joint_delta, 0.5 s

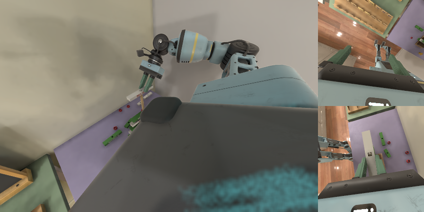R joints 76 97 -53 109 -51 75 -66, 379 -419 317, 16 60 -78, 97 -26 1, 25. L joints 11 140 36 86 141 -108 26, 372 344 609, 0 0 -100, 0 -100 0, 110. Torso joints 462. Base. Head -63 45. Camera 116 -72 621, 32 -63 -71, -89 -46 0

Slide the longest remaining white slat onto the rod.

R448498438503489410435487
